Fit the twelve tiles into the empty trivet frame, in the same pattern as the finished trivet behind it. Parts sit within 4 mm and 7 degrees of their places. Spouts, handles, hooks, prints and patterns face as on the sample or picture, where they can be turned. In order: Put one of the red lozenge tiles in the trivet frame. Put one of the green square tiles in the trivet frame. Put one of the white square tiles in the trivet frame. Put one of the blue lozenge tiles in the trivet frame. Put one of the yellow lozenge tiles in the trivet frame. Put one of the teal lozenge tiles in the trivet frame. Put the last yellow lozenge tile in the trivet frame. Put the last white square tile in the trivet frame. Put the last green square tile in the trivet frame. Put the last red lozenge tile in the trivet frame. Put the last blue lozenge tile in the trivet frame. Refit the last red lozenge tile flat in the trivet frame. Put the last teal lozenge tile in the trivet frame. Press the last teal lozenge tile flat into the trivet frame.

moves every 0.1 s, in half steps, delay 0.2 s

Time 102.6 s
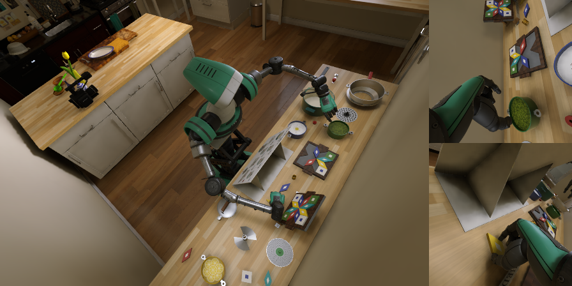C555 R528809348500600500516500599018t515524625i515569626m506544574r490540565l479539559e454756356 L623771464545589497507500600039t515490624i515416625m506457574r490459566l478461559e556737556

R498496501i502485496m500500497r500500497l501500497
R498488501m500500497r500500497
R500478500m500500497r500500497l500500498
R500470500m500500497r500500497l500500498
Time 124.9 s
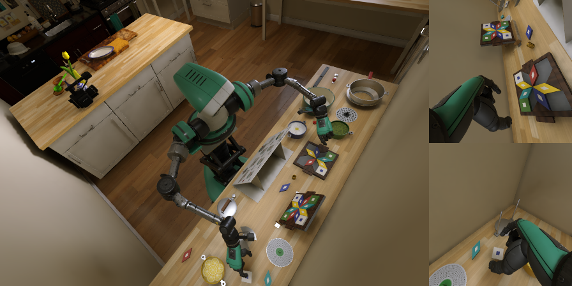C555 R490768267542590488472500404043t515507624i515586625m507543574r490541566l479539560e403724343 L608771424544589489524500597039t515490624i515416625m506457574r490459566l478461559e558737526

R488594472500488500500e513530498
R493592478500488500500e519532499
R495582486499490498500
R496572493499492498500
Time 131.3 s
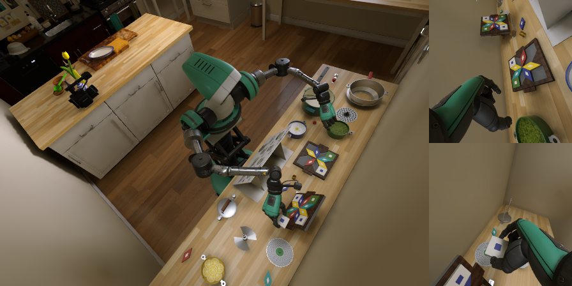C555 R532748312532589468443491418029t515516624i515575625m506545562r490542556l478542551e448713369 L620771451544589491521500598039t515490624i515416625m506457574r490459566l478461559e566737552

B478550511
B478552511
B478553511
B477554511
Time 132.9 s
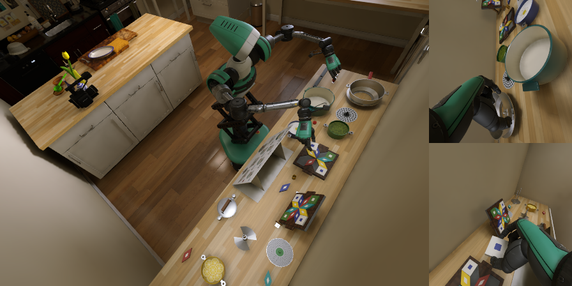C555 R583748405535589472453490412029t515516624i515575625m506545562r490542556l478542551e493713450 L653771553545589496509500600039t515490624i515416625m506457574r490459566l478461559e588737646

B491522504
B492518503
B494513503
B497508502
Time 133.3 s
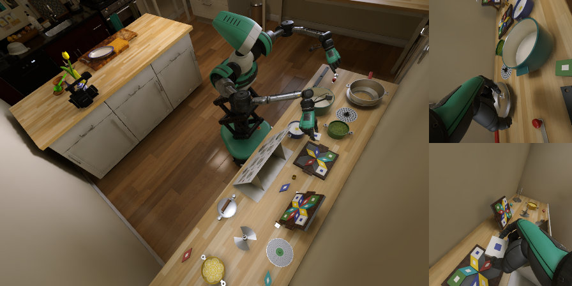C555 R589748418536589472455490411029t515516624i515575625m506545562r490542556l478542551e498713462 L657771568545589496507500600039t515490624i515416625m506457574r490459566l478461559e590737659

hold
hold
hold
hold
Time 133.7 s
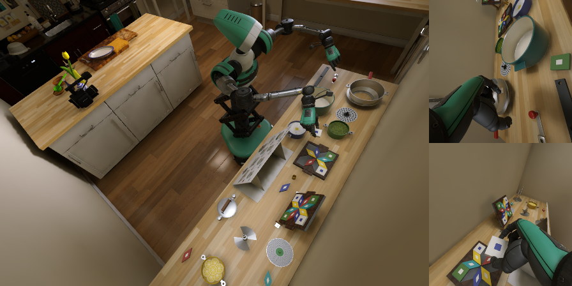C555 R591747423536589472455490411029t515516624i515575625m506545562r490542556l478542551e500713466 L658771573545589497507500600039t515490624i515416625m506457574r490459566l478461559e591737664

hold
hold
hold
hold
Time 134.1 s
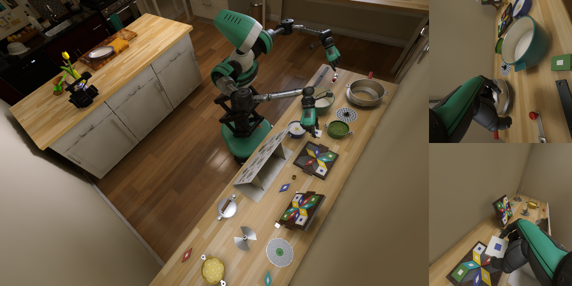C555 R591748422536589472455491411029t515516624i515575625m506545562r490542556l478542551e500713466 L658771572545589497507500600039t515490624i515416625m506457574r490459566l478461559e591737664

R500500500
R504506509
R508516519500502500500
R513536527500506500500
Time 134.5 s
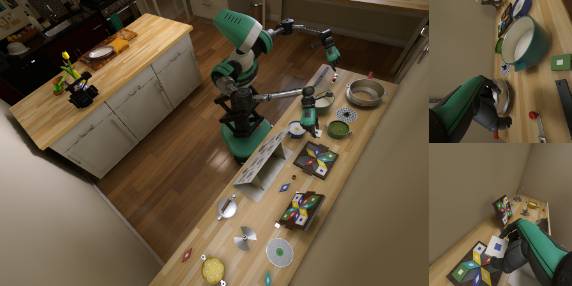C555 R591748422536589472455491411029t515516624i515575625m506545562r490542556l478542551e500713466 L658771572545589497507500600039t515490624i515416625m506457574r490459566l478461559e591737664

R517554529500508500500
R520576533500508500500
R519590535500508500500e533532514
R517602532500510500500
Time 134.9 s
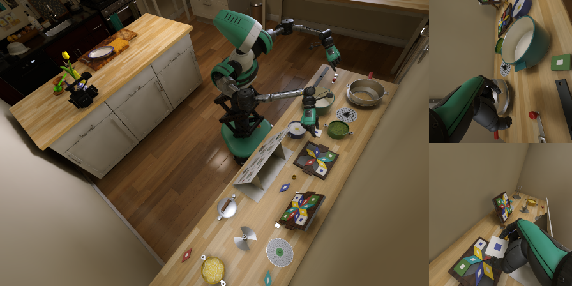C555 R594755427535589471452491413029t515516624i515575625m506545562r490542556l478542551e503716467 L658771572545589497507500600039t515490624i515416625m506457574r490459566l478461559e591737664

R515604529500512500500
R511610524500512500500
R510606518500510500500
R505598511500510500500e526546524
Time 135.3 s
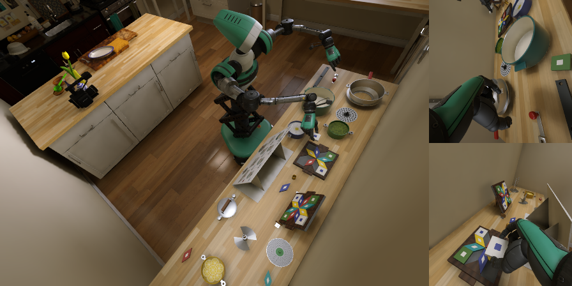C555 R597775433533589469446490416029t515516624i515575625m506545562r490542556l478542551e510725470 L658771572545589497507500600039t515490624i515416625m506457574r490459566l478461559e591737664

R503584508500508500500e523538523
R501564504499506498500
R499546503500504500500
R500524500
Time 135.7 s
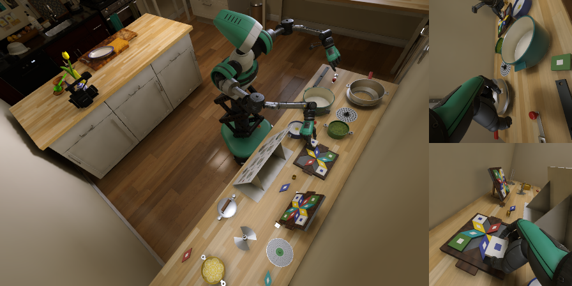C555 R598795436530589466440490420029t515516624i515575625m506545562r490542556l478542551e516735475 L658771572545589497507500600039t515490624i515416625m506457574r490459566l478461559e591737664

R500508500
hold
hold
R501504502499502498500
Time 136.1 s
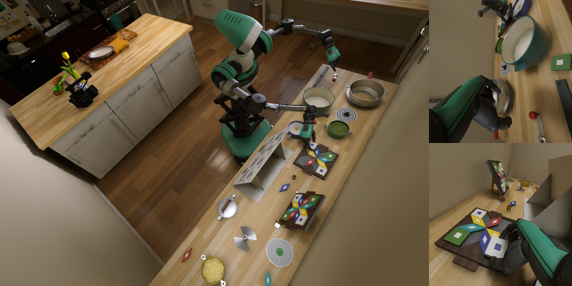C555 R598802436530589466439490421029t515516624i515575625m506545562r490542556l478542551e518739477 L658771572545589497507500600039t515490624i515416625m506457574r490459566l478461559e591737664

R501510502497504499500
R501514502498504501500
R500514500
hold
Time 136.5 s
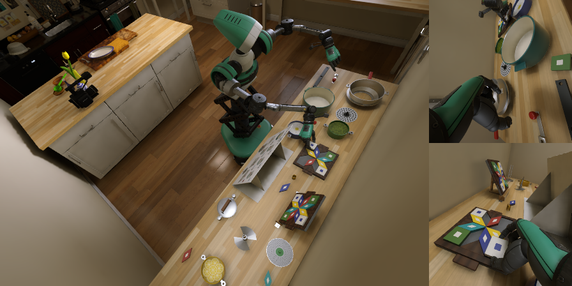C555 R599803436529589464438490422029t515516624i515575625m506545562r490542556l478542551e519740478 L658771572545589497507500600039t515490624i515416625m506457574r490459566l478461559e591737664

R499504498t501512499i501489499
Rt500504500i500496500
Rt500499500i500501500
hold
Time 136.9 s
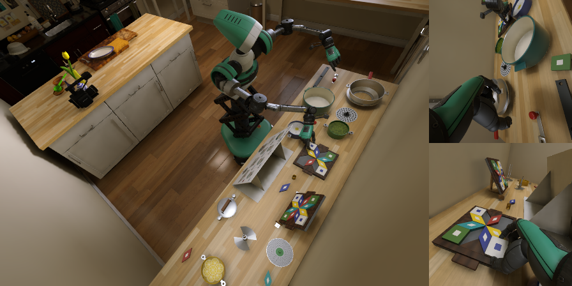C555 R599805436529589464437489423029t515516624i515575626m506545562r490542556l478542551e520741479 L658771572545589497507500600039t515490624i515416625m506457574r490459566l478461559e591737664

Rt500498500i500501500
R500500500t500497500i500502500
Rt500495500i500503500
Rt500494500
hold
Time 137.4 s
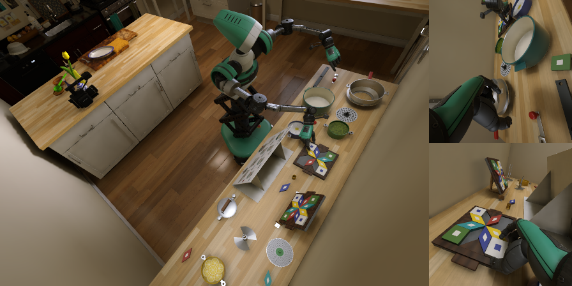C555 R598805436529589464437489423032t515515624i515578626m506545562r490542556l478542551e520741479 L658771572545589497507500600039t515490624i515416625m506457574r490459566l478461559e591737664

Rt499496500
hold
R500492500 L491500497500504500500
R500482500 L479502495500510500500
R500470500t499501500i500501500m500499503r500499502l500499502 L466508492500518500500
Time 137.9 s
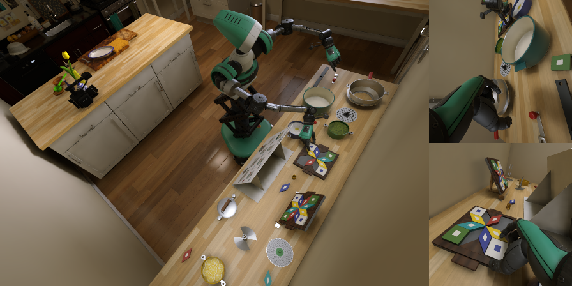C555 R599805436529589464437489423038t516510624i515580626m506545562r490542556l478542551e520741479 L658771572545589497507500600039t515490624i515416625m506457574r490459566l478461559e591737664

R498466501t500504500i500497500m500498512r500498510l501497509 L452514489501524502500
R497466499504494502500t500506500 L438524486499530503500
R497468499506486506500 L431530484499536503500
R498462501507478507500t500505500e476466475 L428538483501538502500
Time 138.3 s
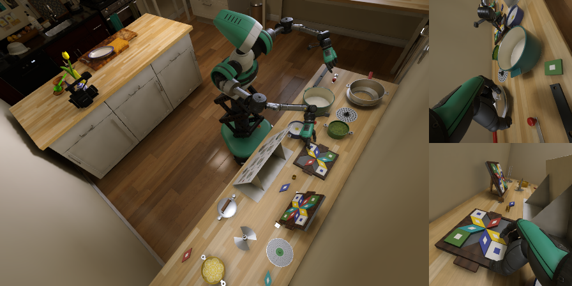C555 R599800436529589464437489423037t514510624i515580626m506544567r490541559l478540554e519739478 L652772570545589492518500598039t515490624i515416625m506457574r490459566l478461559e590734666

R496456505508472512500t500502500i500496500 L427544482502540503500
R492450510509468513500t501507500i501491499m500500498r500500498l500501498 L431552484501542504500
R491450516510466515500t500501500i500499500m500501500r500499500l500500499 L437560485501542504500
R489448519508466516500i500504500r500500501l500500501 L445566486502540503500
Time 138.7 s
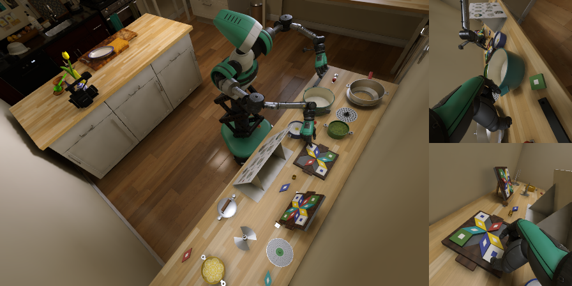C555 R598793437529592473449490414030t515516624i515577626m506543574r490540566l479539560e514732473 L637780566540590481543500590039t515490624i515416625m506457574r490459566l478461559e588731667

R487450523508466516500t500498500m500500501l500500501 L453568488502538503500
R485454527507466517500i500502500 L468568492501536502500
R484456530507466517500 L481562496501532502500
R482458534505466518500e472468487 L489550498501524502500
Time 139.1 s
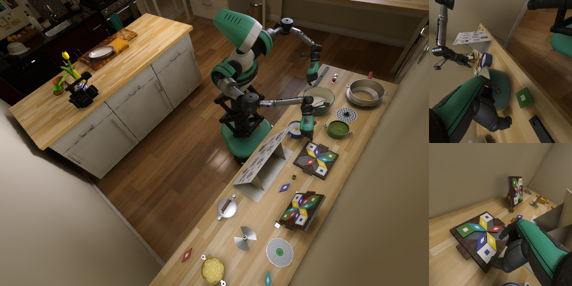C555 R596782441523596485472491404029t515517624i515577625m506544574r490540566l479539560e507726468 L625793563531591472566501575039t515490624i515416625m506457574r490459566l478461559e589738665

R479460533503464519500e473468489 L494538499501516502500
R477464535503464519500e474470491 L498520501500508500500
R477464535502466518500
R472466533501466519500
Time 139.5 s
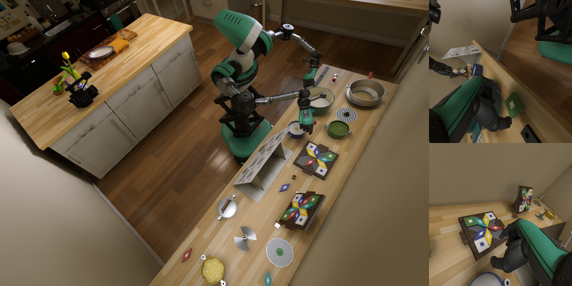C555 R592774448513599493498493400029t515517624i515577625m506544574r490540566l479539560e501720465 L622804562524591467579501561039t515490624i515416625m506457574r490459566l478461559e590747662

R469466533499466520500
R468468531498466518500
R465470531498466518500
R463472527495464518500
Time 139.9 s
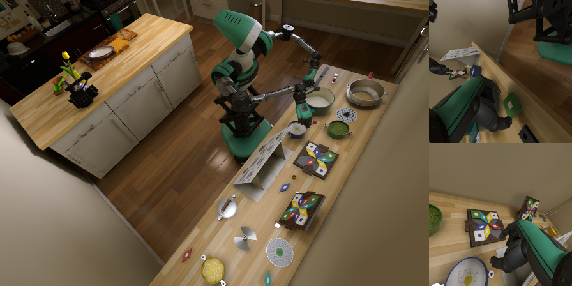C555 R586767455502600495523495403029t515517624i515577625m506544574r490540566l479539560e495715463 L622804563524591467580501560039t515490624i515416625m506457574r490459566l478461559e590747662

R458474524495464518500
R455474519493466519500
R453476517492466517500e458480495
R451478514491466516500e452484494
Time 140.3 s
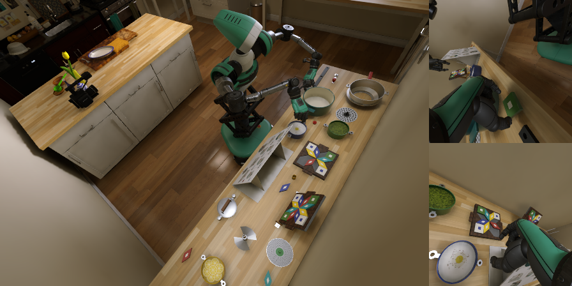C555 R578761460491599491547496412029t515517624i515577625m506544574r490540566l479539560e488712461 L622804563524591467580501560039t515490624i515416625m506457574r490459566l478461559e590747662

R449480510491466516500 L500500500
R447482504490466517500
R446484502488466515500
R448484501487466513500
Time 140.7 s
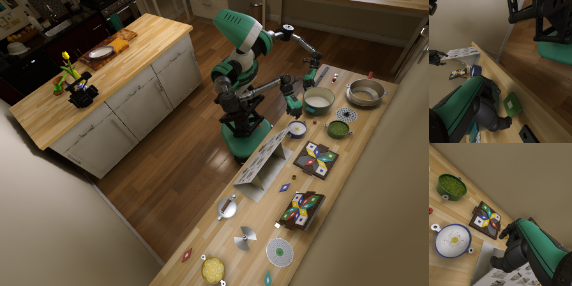C555 R568756463483597481568497426029t515517624i515577625m506544574r490540566l479539560e478709460 L622804563524591467580501561039t515490624i515416625m506457574r490459566l478461559e590747662

R447486500487466513500
R453488498488470511500
R458492499491474508500
R467496498493480507500
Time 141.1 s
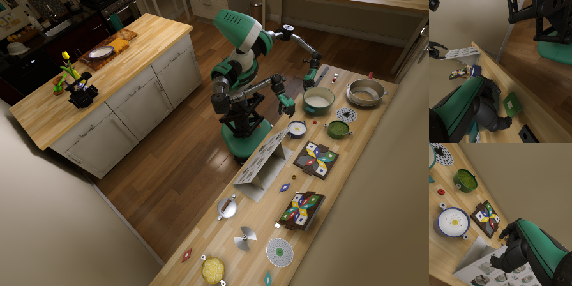C555 R557753462480593468584499445029t515517624i515577625m506544574r490540566l479539560e466710458 L622804562524591467580501561039t515490624i515416625m506457574r490459566l478461559e590747661

R477498498493486504500
R489500498497492502500
hold
R500500500
